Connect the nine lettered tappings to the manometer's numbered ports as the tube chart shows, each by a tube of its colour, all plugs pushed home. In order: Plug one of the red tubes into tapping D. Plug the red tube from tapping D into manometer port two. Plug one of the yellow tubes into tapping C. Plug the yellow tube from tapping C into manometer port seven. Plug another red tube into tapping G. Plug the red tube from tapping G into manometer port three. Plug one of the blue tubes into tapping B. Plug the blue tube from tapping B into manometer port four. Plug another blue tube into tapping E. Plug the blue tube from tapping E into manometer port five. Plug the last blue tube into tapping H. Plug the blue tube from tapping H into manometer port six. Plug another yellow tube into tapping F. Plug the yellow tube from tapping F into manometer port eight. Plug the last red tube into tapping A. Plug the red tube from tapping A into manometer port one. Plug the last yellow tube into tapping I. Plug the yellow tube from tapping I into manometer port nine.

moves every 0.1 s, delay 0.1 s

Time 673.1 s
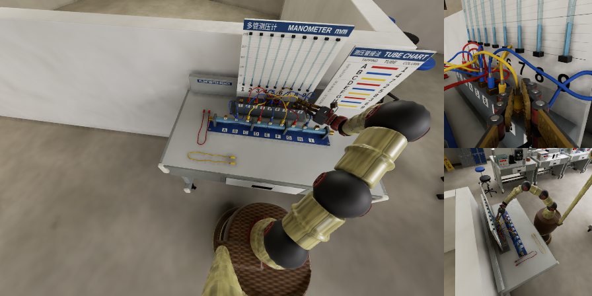C560 R611658412435513575575499566012e607573306

Re502496503
hold
hold
hold
hold
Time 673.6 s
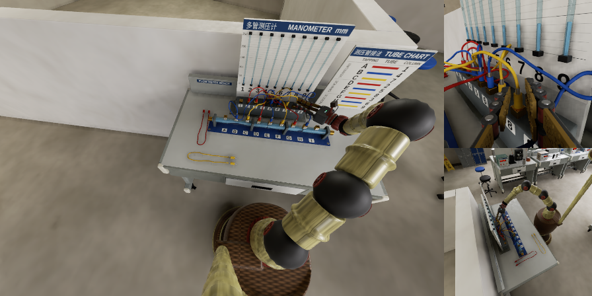C560 R610658411435514575575499566023e606572305

hold
R503495494
R508490489
R514479482
R518470478500500499507
R522461473498499497500
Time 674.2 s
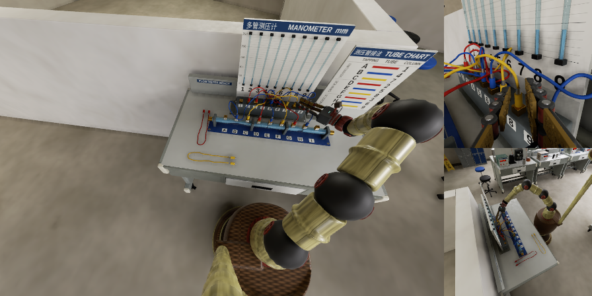C560 R615652406435514575576499565023e607567299

R526457469495499495500
R531458463491500492500
R534464459487500489500
R537468456485499487500
R540472455483499485500
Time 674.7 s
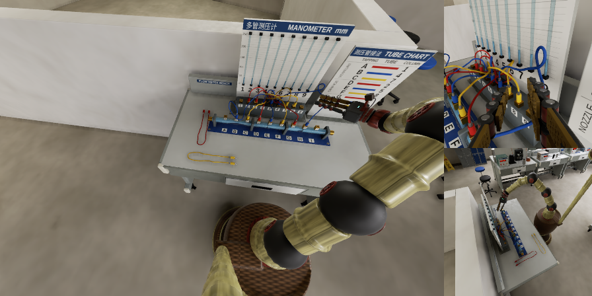C560 R630634388438533571575499566030e603552283

R542475453482499484500
R540476453482499483500
R531479458483498482500
R518482466485497482500
R496488480490493482500
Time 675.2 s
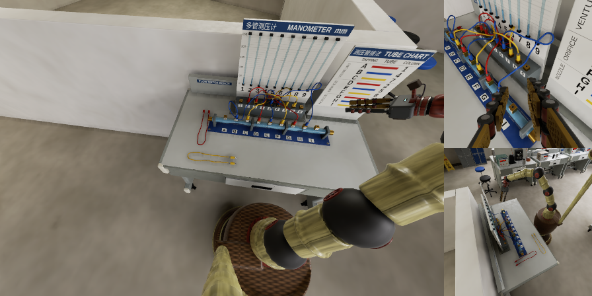C560 R649622366452568555573497568030e596542273

R475492494494489482500
R455496508498485482500
R442498516501483483500
R436499519502482484500
R436499519502482485500
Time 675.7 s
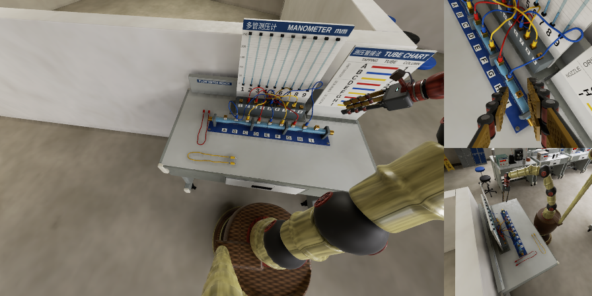C560 R631620367464584542553481583030e578534270

R436499519501481485500
R436499519501480486500
R436499520501480486500
R436499520500480487500
R436499519500480487500
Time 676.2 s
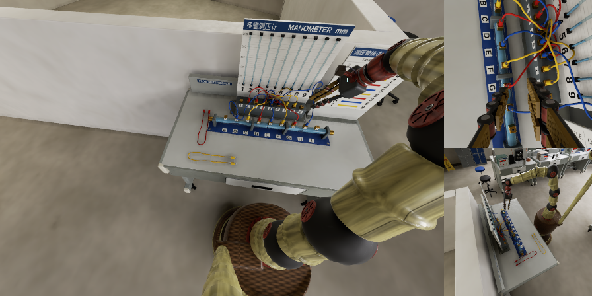C560 R599621378475591533515470594030e562530268

R436499519500480488500
R437500519499480489500
R437502520499479489500
R438508520499479490500
R439512519500479492500
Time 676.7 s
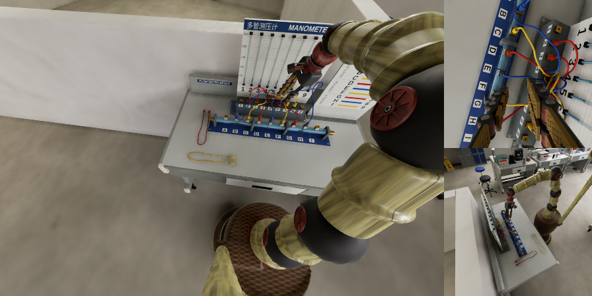C560 R566622389486596523473474593030e553530274

R441517518500480494500
R442520518500480494500
R442522518500480494500
R441523519500480495500
R442523519500480495500
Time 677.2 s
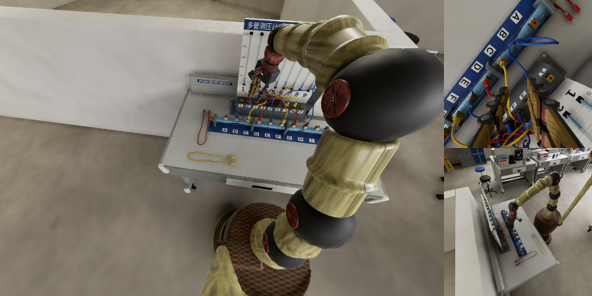C560 R535632399492598518439481577030e544536287

R443523518500480495500
R442523518500480496500
R442523518500479496500
R442523519500479496500
R443523519500480495500
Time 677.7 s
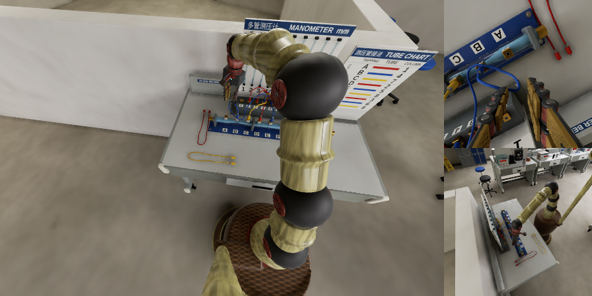C560 R505645409496599514414490550030e530547303

R443523519499480496500
R443522518499480496500
R449520516499482497500
R457516513499485497500
R470511510500489498500
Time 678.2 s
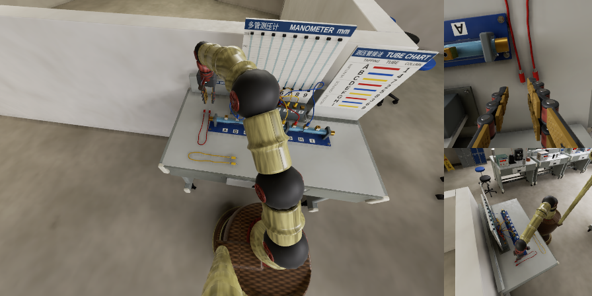C560 R477657419501600510402499518030e514564318

R481506506500492499500
R492502502
hold
hold
hold
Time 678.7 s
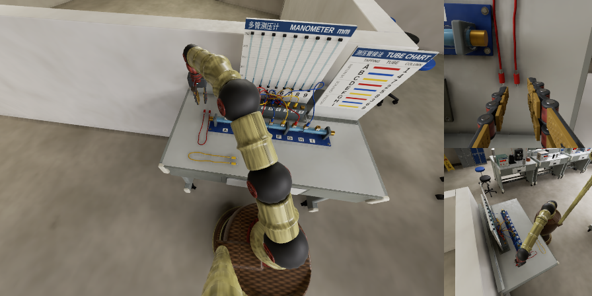C560 R469661421502600509400501508030e511569320

hold
hold
R503498499
hold
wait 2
R501510499500499500497
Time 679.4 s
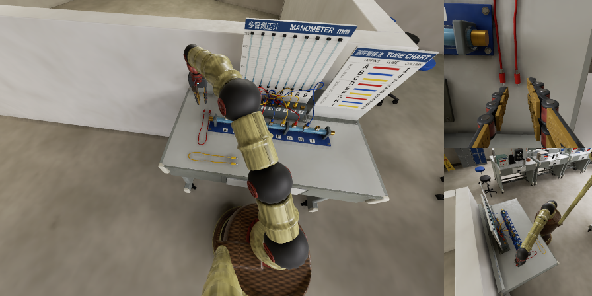C560 R470661422501600509400501508030e511569320

R501524499500498500500
R502542500500497500500
R502548501501497501500
R502543500
R502529499500499500500
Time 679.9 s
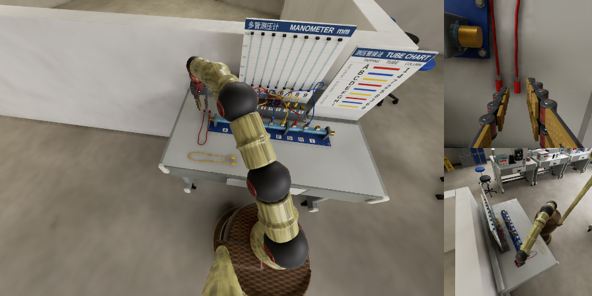C560 R470679422501600509400500505027e510575324

R501514499
R501508499
R501503499
hold
hold
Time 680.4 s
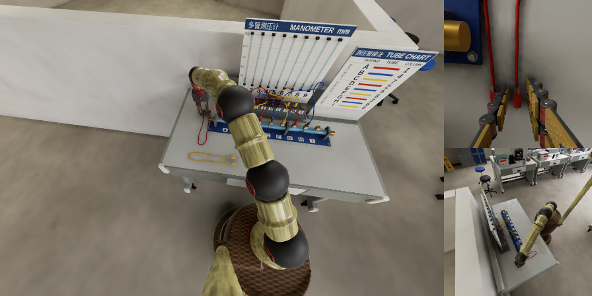C560 R470685422501600509400500504027e510578326

R501500499501500500473
hold
hold
hold
R501500499500500500500
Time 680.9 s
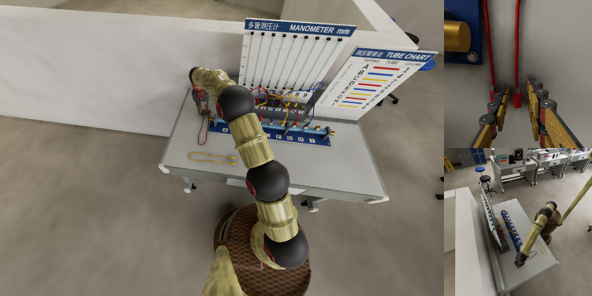C560 R470685422501600510400500504027e510577325

hold
hold
hold
hold
hold
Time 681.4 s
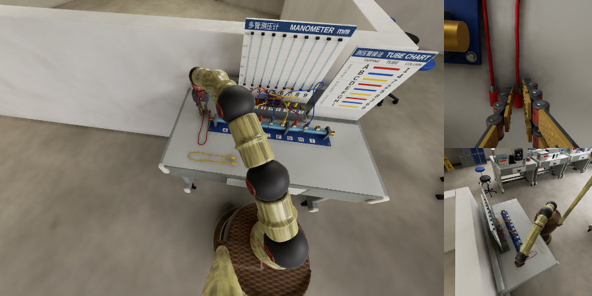C560 R470685422500600510400500504013e510577325

hold
hold
hold
hold
hold
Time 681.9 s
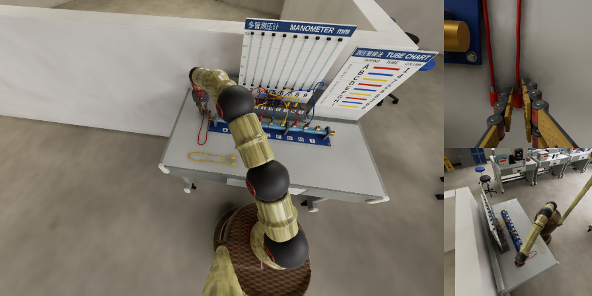C560 R470685422500600510400500504012e510577325

hold
R502491498
R501481497500499500500
R500466493500498499500
R499455486500496498500
R498445477499493497500
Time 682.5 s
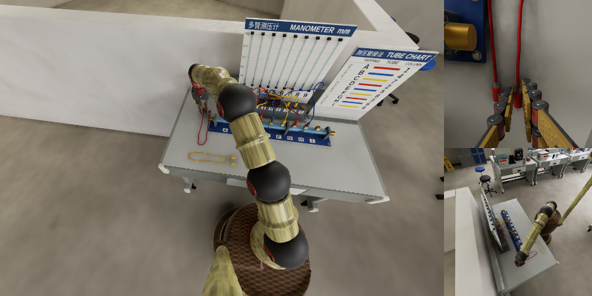C560 R470677420501600510400501502012e511571321

R498441470499491496500
R497438466499490496500
R497439462498489495500
R496439461497488494500
R496440461497488494500
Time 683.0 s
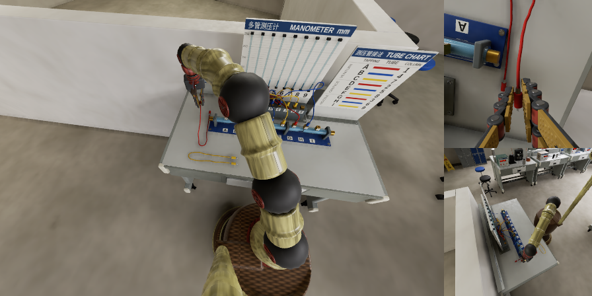C560 R468647405506599510402508484012e512553305

R496440461497488495500
R497440460497488495500
R497439460497488495500
R497439461497488494500
R498439463497488495500
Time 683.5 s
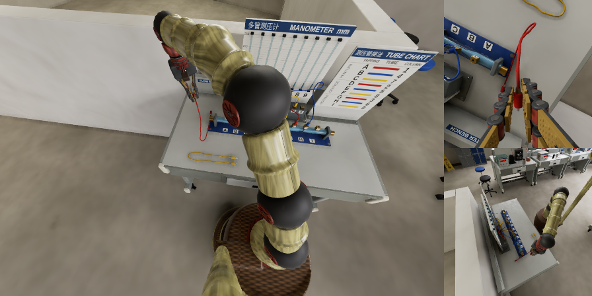C560 R466617386513599508408515463012e514542290

R499438466498487495500
R503436473501485496500
R506434479504483497500
R510432486507482497500
R512430491510480497500
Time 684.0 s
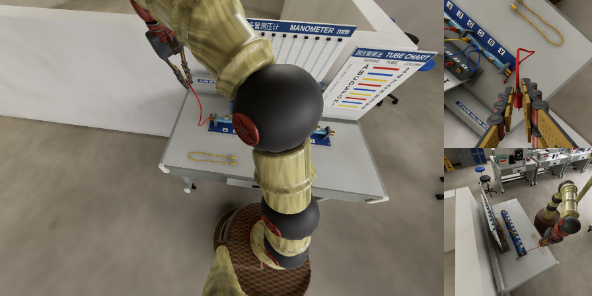C560 R467585372517597515423523441012e519535277

R513430494511479496500
R513431494511480495500
R515441491510481493500
R517455487507481491500
R521478480502483488500
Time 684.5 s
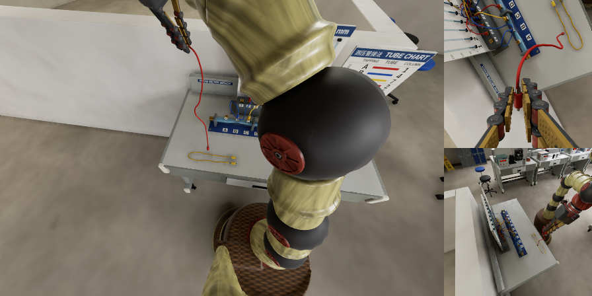C560 R473552369516591538450541423012e525529267

R524500473497485486500
R526523466491486484500
R529538461487487483500
R530546459485488482500
R530548460485488482500
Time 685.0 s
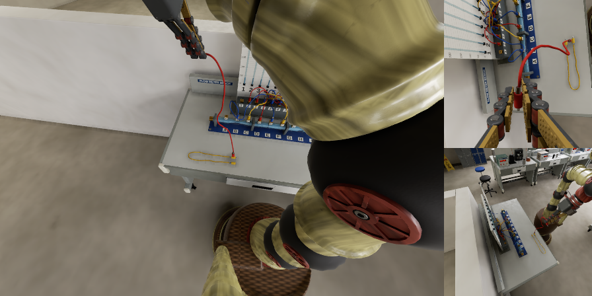C560 R485560353530589534484539409012e534525254

R527548469487486483500
R525548482491483484500
R520549501497478484500
R515550517504474484500
R511550532509472482500
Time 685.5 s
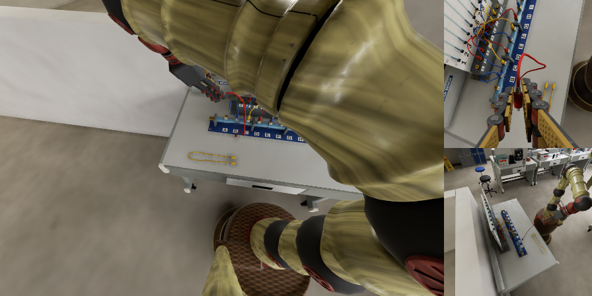C560 R498586345546582534524525406012e540525247

R509549542513470481500
R508549546514470480500
R507548545514471480500
R507547544514472481500e485506518
R506546542514473482500e481508525
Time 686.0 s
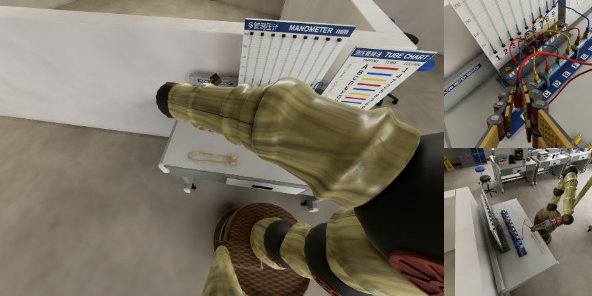C560 R502612368544554571574522437012e536528252

R505545540513475484500e478513532
R505545538513478484500e475518541
R505545536513481485500e473525552
R504546532513484486500
R503545524511488489500
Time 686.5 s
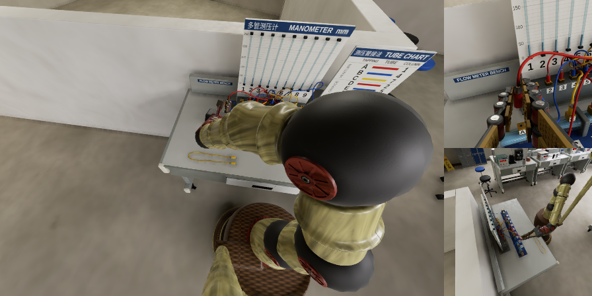C560 R505636388524525594596506474012e524537274

R502540516509491492500
R501530508506495496500
R501521503
R501509500501500500500
hold
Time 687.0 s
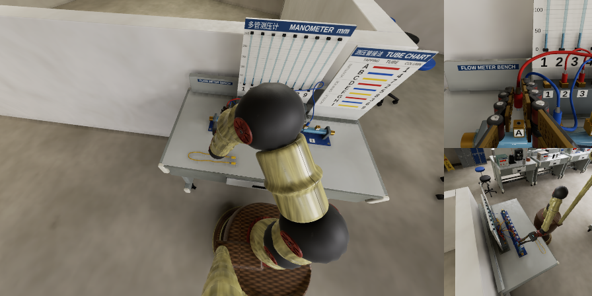C560 R506653394516513598599498484012e517549289

hold
R501499500
R501502500
R501507499
R501510499
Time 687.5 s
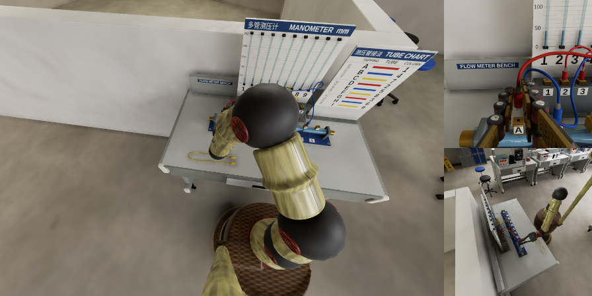C560 R506655394516513598599497484012e517550290

R500509499
R501507499
R501505499
R501504499
R501504499
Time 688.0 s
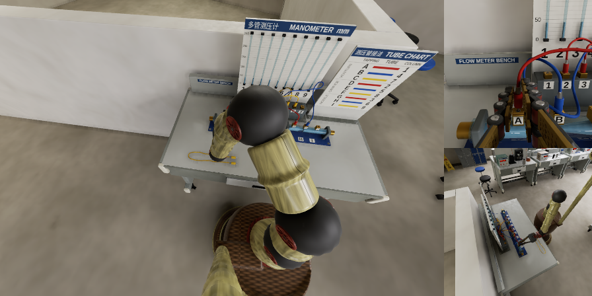C560 R506659394516513598599498484012e515553293

R501504499
hold
hold
hold
hold
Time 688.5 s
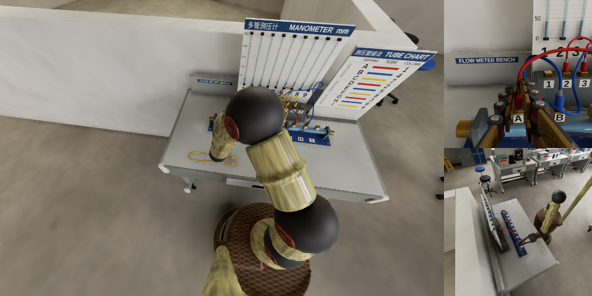C560 R506660395516512598599498484012e514554295

R501504498
R501507498
R501509498
R501511498
R501511498
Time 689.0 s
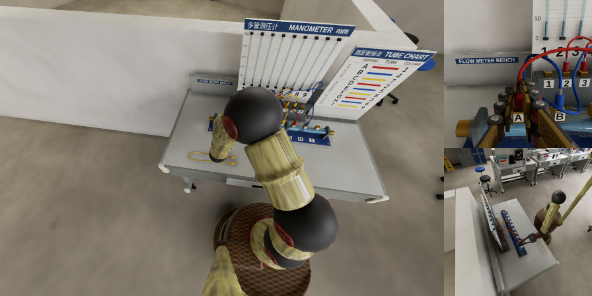C560 R505662395516511598599498484012e513556296

R501510497
hold
hold
R501504498496499500510
R501499499
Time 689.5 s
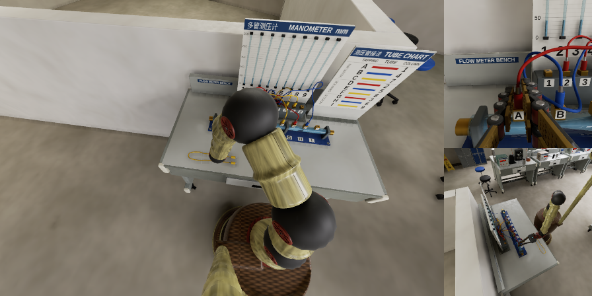C560 R505662395516510598599498484012e513556297

R501498499
R501498498
R501498498
hold
hold
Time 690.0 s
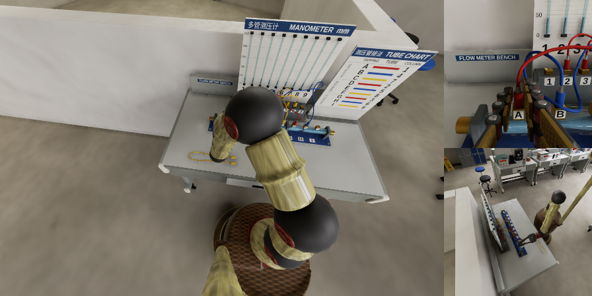C560 R506662394515513598599497485022e514554294

hold
hold
R500495493
R499489486
R498479479
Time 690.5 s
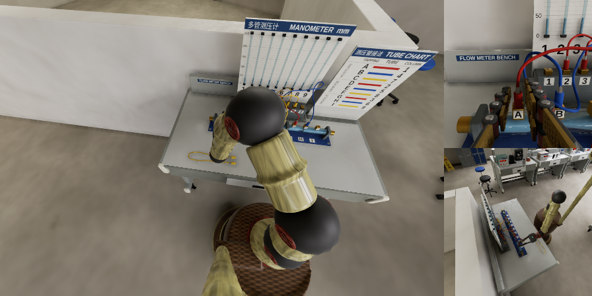C560 R505660391515513598599497485022e515552292

R497469474499501500508
R497461468496501501500
R496459464492501502500
R498464463485501502500
R500474465479502502500
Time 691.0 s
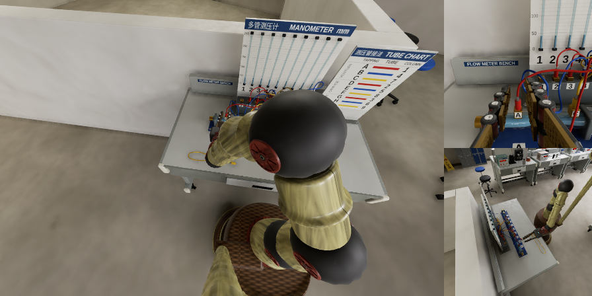C560 R503643376516525596599497484030e526536267

R504484473475503503500
R506492482473505503500
R508497492473506503500
R509499498473507502500
R511500500474507502500
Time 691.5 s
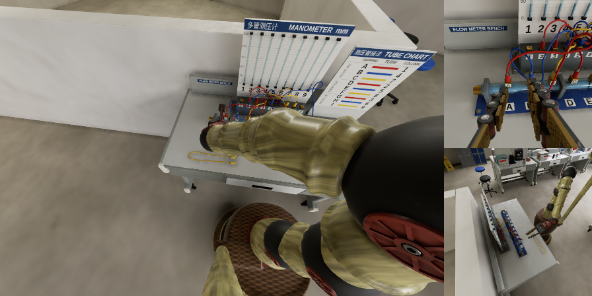C560 R507639368522564573597493477030e538526253

R511500500474506503500
R513500500474506506500
R513500500473506508500
R513500500471506512500
R513500500470506515500
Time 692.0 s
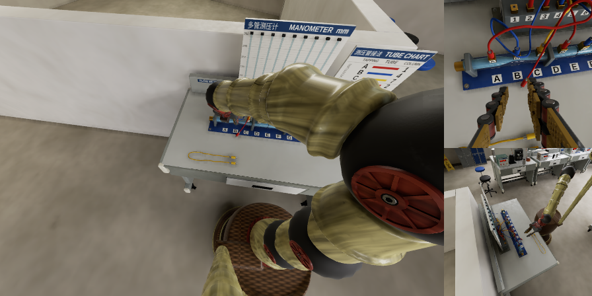C560 R513640367518593533595492470030e538526260

R513499501471505515500
R511499501474504514500
R508499500481503511500
R506499500487503507500
R503498499493502504500
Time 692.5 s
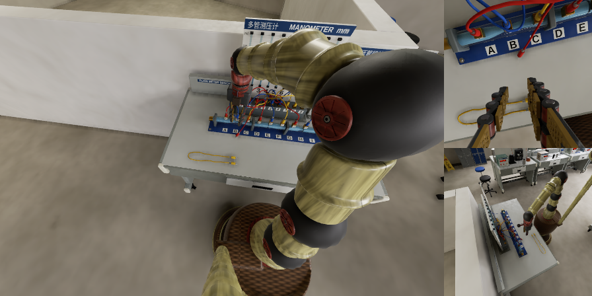C560 R517640367498600493594500465030e539530276

R502498499
hold
hold
R501497500502502497500
R501496501506505493500
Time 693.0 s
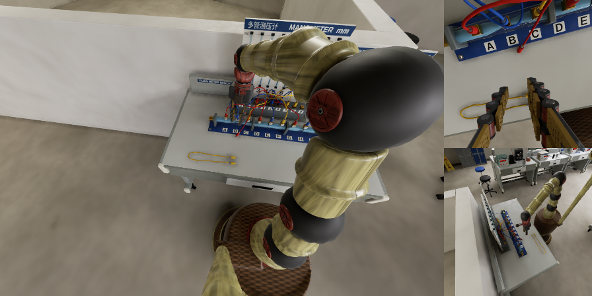C560 R517640368498600492593499463030e539531278

R500494501511510488500
R500495502515514484500
R500504503519517482500
R500518505522518482500
R500536505522517484500
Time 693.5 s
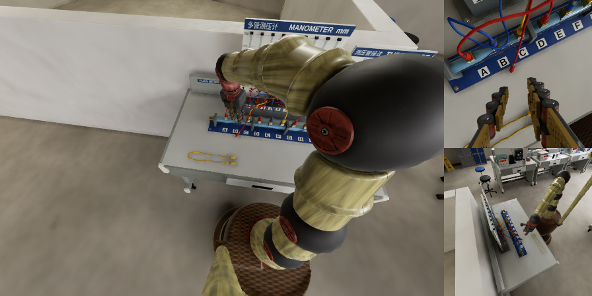C560 R517642370526595516579488440030e535529272

R500549504521515486500
R503558504520513488500
R505559506518510491500
R509554508514507494500
R512546509510504496500
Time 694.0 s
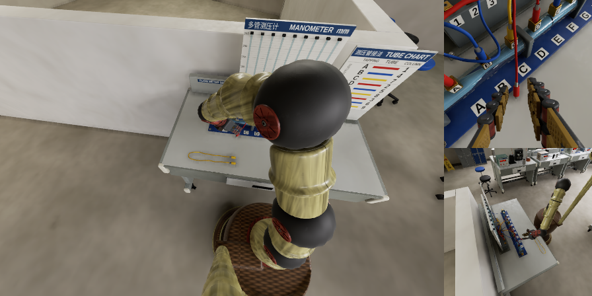C560 R519670373549579536562496422030e521538286

R513533509506502498500
R512522507
R509511505
R506506502500500500500
R503501501
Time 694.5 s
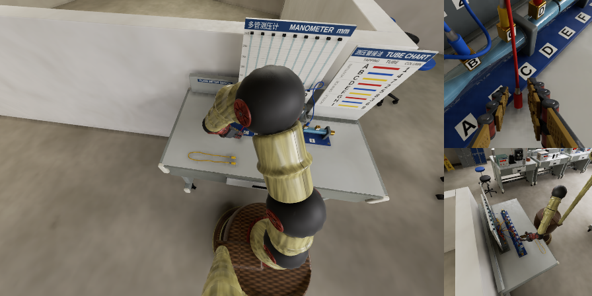C560 R524682377552577539561499421030e518545294

hold
hold
hold
R501499499500500500470
hold
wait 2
